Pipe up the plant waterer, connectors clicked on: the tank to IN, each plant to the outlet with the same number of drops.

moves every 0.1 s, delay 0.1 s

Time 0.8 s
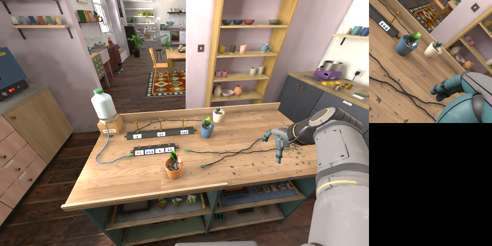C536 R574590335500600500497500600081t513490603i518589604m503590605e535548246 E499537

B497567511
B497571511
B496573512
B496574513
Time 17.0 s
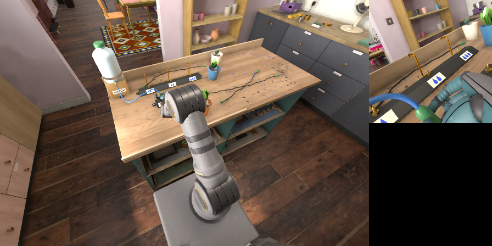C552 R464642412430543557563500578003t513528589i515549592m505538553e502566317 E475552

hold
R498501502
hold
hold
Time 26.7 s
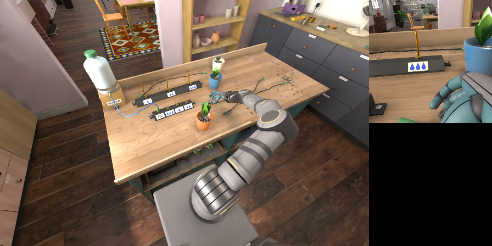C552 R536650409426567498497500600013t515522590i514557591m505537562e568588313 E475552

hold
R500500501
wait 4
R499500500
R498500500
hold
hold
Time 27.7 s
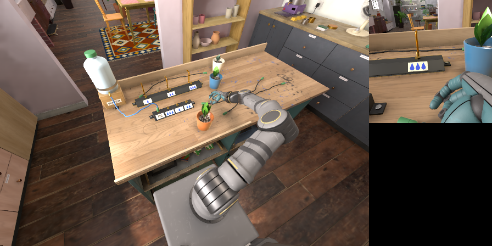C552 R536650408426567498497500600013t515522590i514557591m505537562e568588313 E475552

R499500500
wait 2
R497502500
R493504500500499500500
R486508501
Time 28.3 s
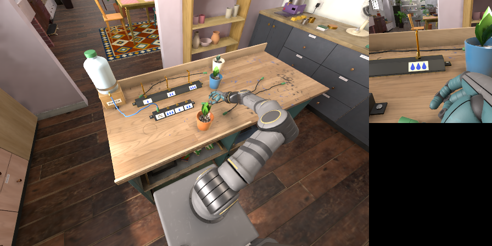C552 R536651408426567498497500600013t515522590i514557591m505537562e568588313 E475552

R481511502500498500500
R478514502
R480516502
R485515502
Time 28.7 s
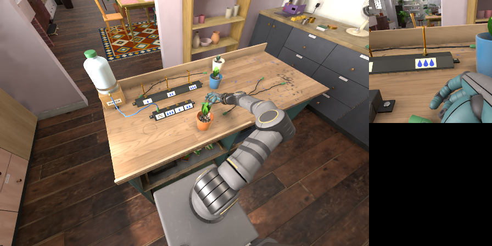C552 R531654409426567497495500600013t515522590i514557591m505537562e567589314 E475552

R491514501
R495511501
R498508500
Rm500500501
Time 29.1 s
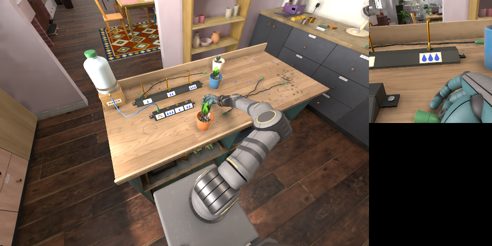C552 R527658409426567497495500600013t515522590i514557591m505537561e567592316 E475552

Rm500500502
hold
R499502500t500502500i500498500
Rt500504500i500495500
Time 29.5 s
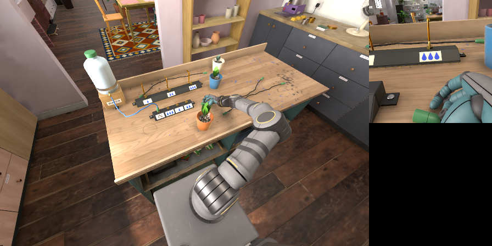C552 R527659409426567497495500600013t515522590i514557591m505537561e567592316 E475552

hold
Rt500499500i501495500
Ri501495500
Ri501495500
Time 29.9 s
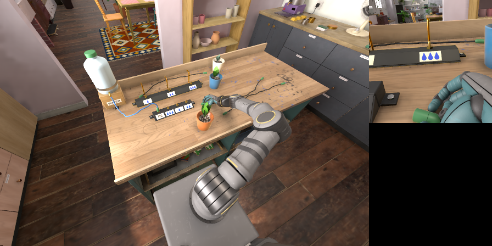C552 R527659409426567497495500600009t515523590i515552591m505537561e567592316 E475552

Ri500495500
Ri500495500
Rt500501500i500499500
Rt501510497i502492495m500500501
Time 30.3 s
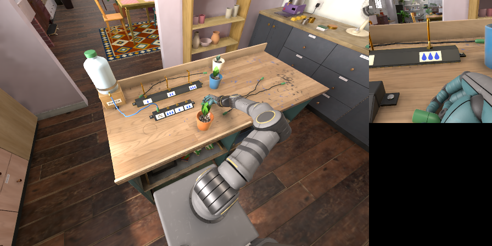C552 R527659409426567497495500600007t515522590i515547592m505537561e567592316 E475552

Rt502518492i504485489m500500498
Rt502523488i504481485
Rt502523487i504481485m500500498
R499499500i505480485m500500497
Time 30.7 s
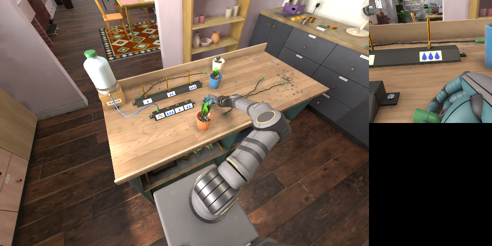C552 R527659409426567497495500600004t515525590i516546591m505537559e567592316 E475552

R499496500
R499490500t503523486i505479484
R500483500t503522487i505479485m500500498
R500478500t502518490i504482488m500500498
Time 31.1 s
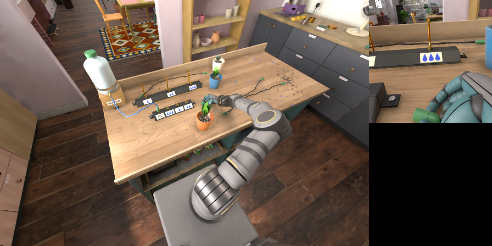C552 R527658409426567496495500600004t515526591i515547592m506537556e567592316 E475552

R500477500t501513493i503486492m500500498
R500481500t501512494i503488493m500500498
R500486500500499501500m500500498
Rm500501498
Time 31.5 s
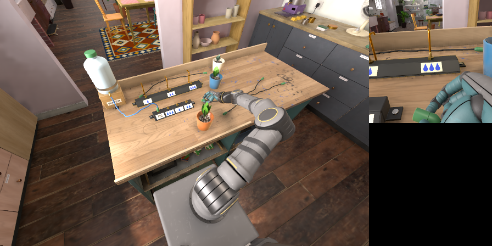C552 R527651409426567497495500600004t515526591i515546593m506537554e566587315 E475552

hold
R499498500500500500500
R499499500
hold
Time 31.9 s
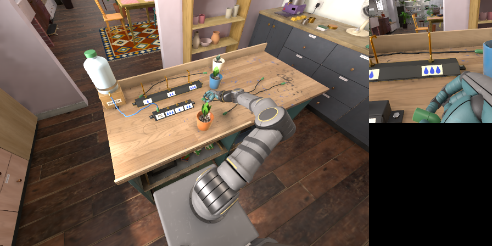C552 R527649409425567496495500600004t515526591i515546593m506538552e566587314 E475552

hold
R497497500501499499500
R493493500502498498500
R486485499505496497500
R478477497508494495500
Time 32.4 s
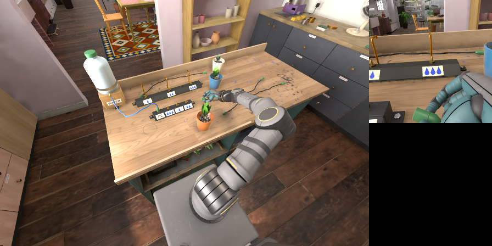C552 R526649409426567496494499600004t515526591i515546593m506538552e566586314 E475552

R470470496511491492500
R463466495513489490500
R458467496515488488500
R455471496516488486500
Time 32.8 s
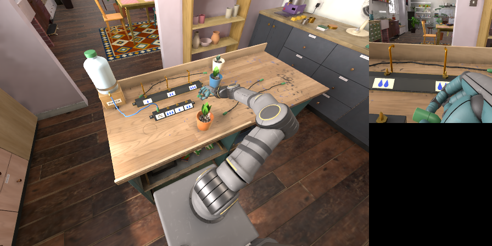C552 R518641408431573497485490598004t515526591i515546593m506538552e564581312 E475552

R454479497516488485500
R453486498516488484500
R451495500516489484500
R450501502516489484500
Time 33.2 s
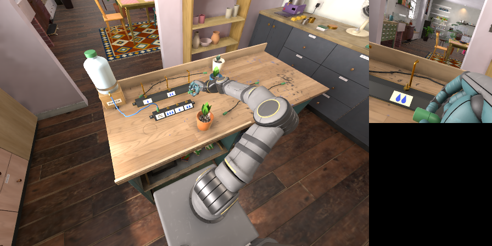C552 R506634407442582502472478593004t515526591i515546593m506538552e559575312 E475552

R449507503516489484500
R450510504516489484500
R453512505516489483500
R455513505516489483500
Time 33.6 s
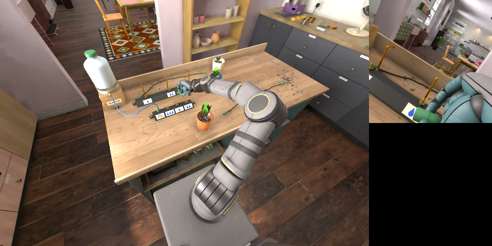C552 R489635408459590512454468583004t515526591i515546593m506538552e553573316 E475552

R458513507516490482500
R462513508515491482500
R467511511515492482500
R473509513515493481500t501514493i503486491
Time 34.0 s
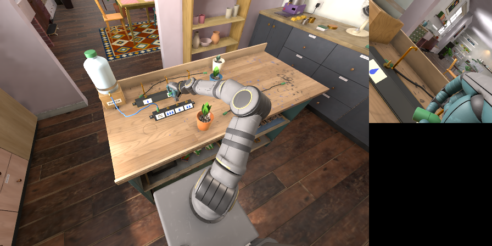C552 R476640411475594524439465571004t515525591i515546593m506538552e543573322 E475552

R481508516516494481500t501513494i503487492
R487506519516495480500
R493504522516496480500t501514493i503486491
R496503523515496479500t501517491i504484489
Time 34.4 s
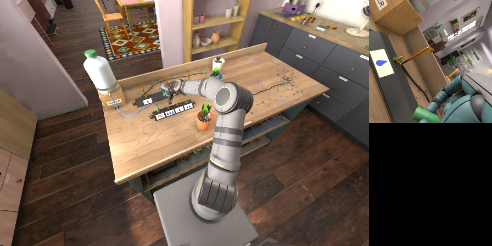C552 R469643416492592538427468560004t515525591i515546592m506538552e532572325 E475552

R500502524515496479500t501519489i504482487
R502501525514496479500t502521488i505481486
R505500525514496479500t502520488
R506499525514496479500t501516492i504485490
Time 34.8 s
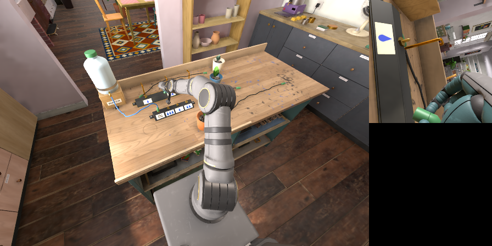C552 R469644424510584553418477552004t515526591i515546592m506538552e520572326 E475552

R507499525514496479500t500514493i503486491
R508499524513496480500t501517491i504484489
R508498522512496482500t501516492i504485490
R507499518510497484500t500512494i502488493
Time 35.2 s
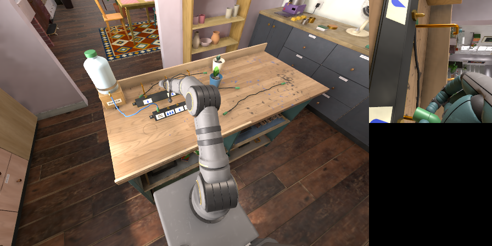C552 R472643432525572565412490546004t515525591i515546592m506538552e511575327 E475552

R505498514507498488500
R503500509505499492500
hold
hold
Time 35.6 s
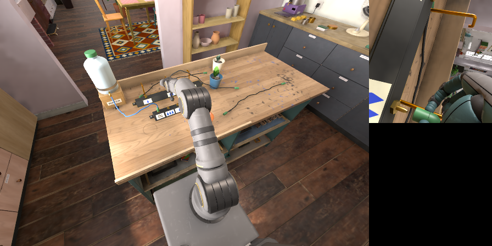C552 R473641435533561572409499542004t515525591i517546593m506538552e505576326 E475552

R501499501501500499500
hold
hold
hold
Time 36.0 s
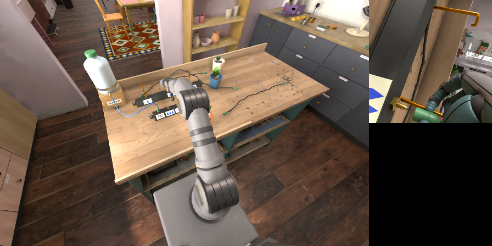C552 R474642438534559573409500542004t515525591i517546593m506538552e505578328 E475552

hold
hold
hold
R500502499
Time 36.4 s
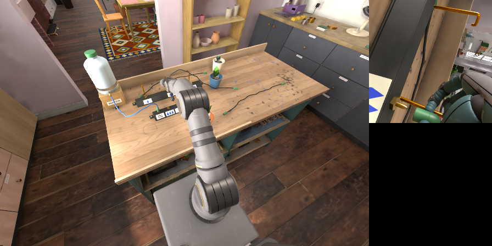C552 R474642438534559573409500542004t515525591i517546593m506538552e505578328 E475552

R500504499
R499508499
R499510499
R499510499t502512494i501488492
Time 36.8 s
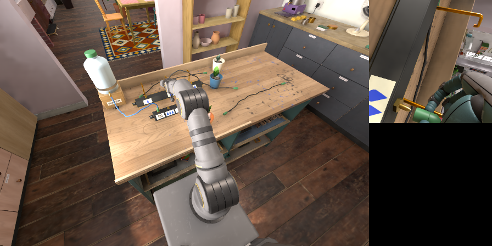C552 R474644438534559573409500542004t515525591i517546593m506538552e504578328 E475552

R500509498
R501509498
R502509498
R501510498
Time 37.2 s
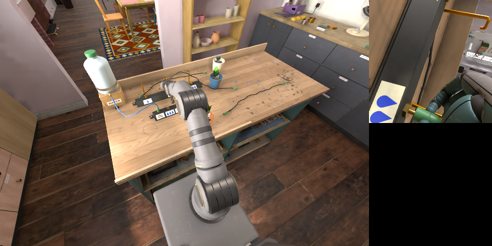C552 R474647438534559573409500542004t515525591i515546592m506538552e504579328 E475552

R501510499t502515493i503486491
R501510499t502517491i504484489
R501509499t502519490i504483488
R501507499t503521488i505481486
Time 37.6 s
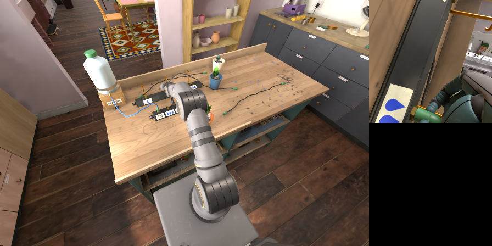C552 R474649438534559573409500542004t515525591i515546592m506538552e504580329 E475552

Rt503523486i505479483
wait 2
R501509499i506478482
R501510499
hold
R501509499
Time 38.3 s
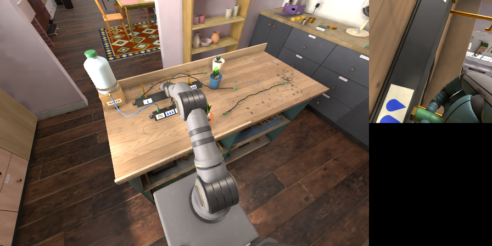C552 R474649438534559574409499542004t514526591i515546593m506538552e503581329 E475552

R501504500
R501499500
R501497500
hold
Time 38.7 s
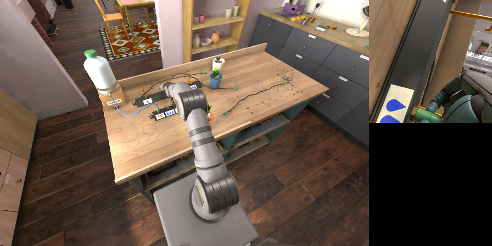C552 R474649438534559573409500542004t514526591i515546593m506538552e504581329 E475552

hold
Rt503521487i505480484
Rt503523485i506478482
hold
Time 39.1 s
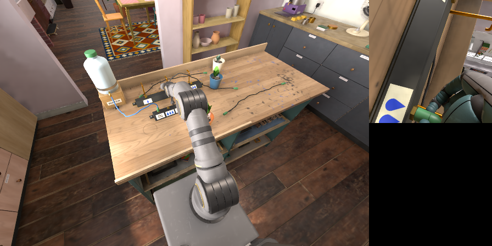C552 R474647435534559573409500542004t515526591i515546593m506538552e504578327 E475552

Rt501513493i503487492
Rt499500500i500499500
Rt500499500i500501500
Rt500498500i500501500
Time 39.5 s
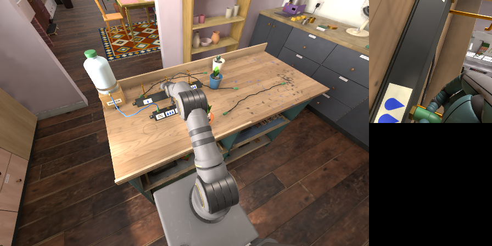C552 R474647435534559573409500542004t516526591i515547593m506538552e504578327 E475552

Rt500498499i500502499
R500500500t500497499i500502499
Rt499493499i499510498m500499504
Rt498496500m500499505
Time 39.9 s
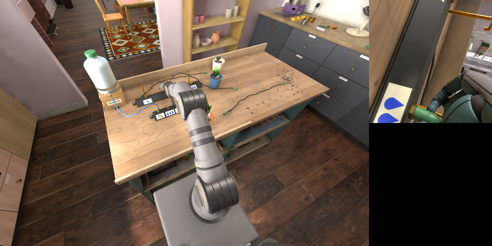C552 R474646435534559573409500542010t516522591i515550593m506538552e504578327 E475552

Rt498500500i499506499m500500505
Rt500503500i500501500m500500505
R500499499t500503500m500500504
R499499497i500499500m500499504
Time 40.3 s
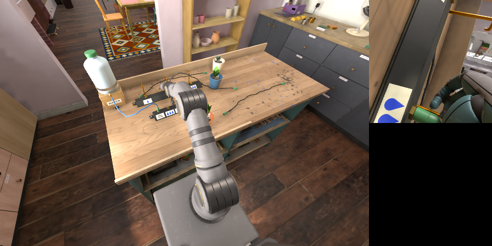C552 R474649438534559573409500542014t514521591i514558591m506537559e504580329 E475552

R498496493
R496494489
R497487485499501501500
R498480483499502503500
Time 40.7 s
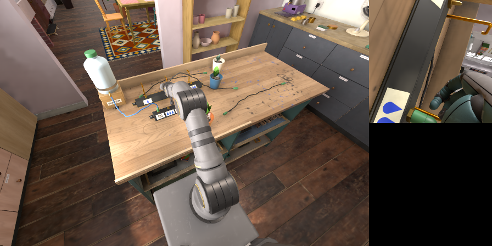C552 R473646434534559573409500542013t514522591i514557591m506536562e503576325 E475552

R502470484498503504500
R509460486498504506500
R515452490498506508500
R523446494498508509500
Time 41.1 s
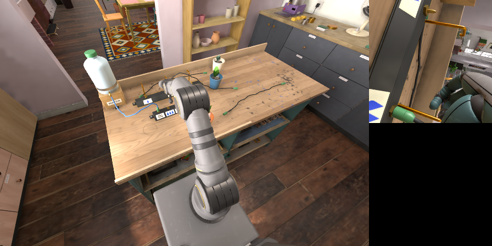C552 R473636428533562571411497545012t514522591i514557591m506536562e503569320 E475552

R529445497497510510500
R532446499497511510500
R532452499498512509500
R529459500499511507500
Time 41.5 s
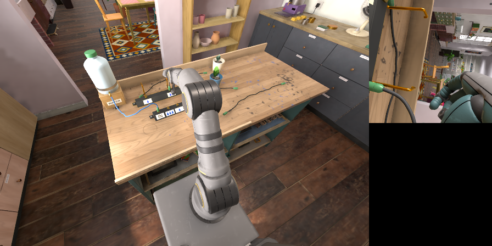C552 R483621429534567566417489554012t514522591i514557591m506536562e509563316 E475552

R524469500499509506500
R518478500499506504500
R512487500499504503500
R506493500
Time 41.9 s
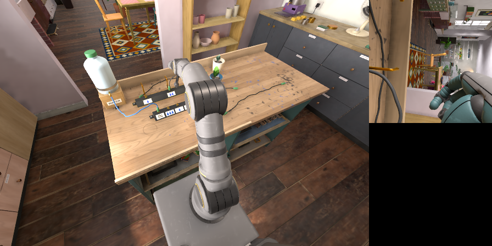C552 R490611429535570562423484562012t514522591i514557591m506536562e510559311 E475552

hold
hold
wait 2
B500499500
B500490500
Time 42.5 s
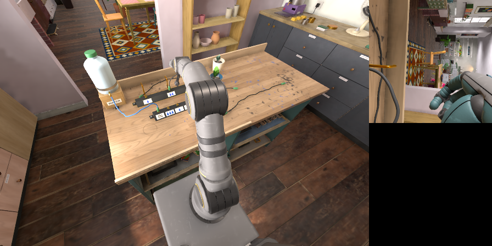C552 R491610428536571561424484563012t514522591i514557591m506536562e511559311 E475552

B501475499
R503500502 B502459499
B502450499
R502500502500500500500 B502449499
